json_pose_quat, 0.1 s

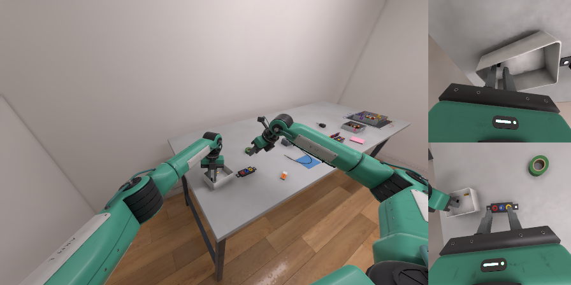R 629 -396 147, 41 19 -89, 28 -96 -8, 35. L 633 -179 27, -20 6 -98, -28 -96 0, 15. Camera 141 -31 578, 80 -26 -54, -31 -95 0
{"right": {"position": [0.629, -0.396, 0.147], "rotation": [0.069, -0.964, -0.127, -0.221], "gripper": 0.035}, "left": {"position": [0.633, -0.179, 0.027], "rotation": [0.017, -0.984, 0.142, 0.105], "gripper": 0.015}}

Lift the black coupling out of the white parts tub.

{"right": {"position": [0.629, -0.395, 0.147]}, "left": {"position": [0.632, -0.178, 0.021]}}
